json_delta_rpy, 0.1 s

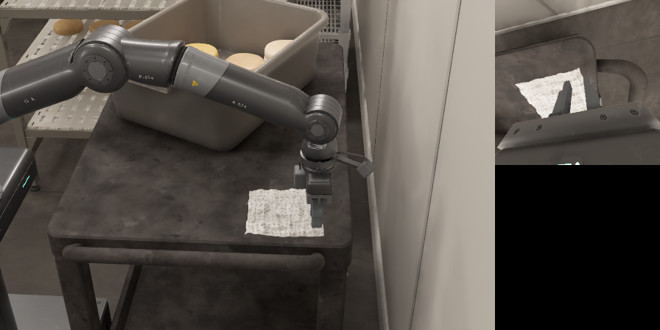R 819 -80 869, 0 0 -100, 6 -100 0, 24. Camera 795 -1216 1781, -8 82 -57, 100 8 -2

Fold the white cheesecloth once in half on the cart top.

{"arm": {"position": {"x": 0.9, "y": -0.2, "z": -7.8}, "rotation": {"roll": 1.0, "pitch": 0.4, "yaw": 0.1}}}
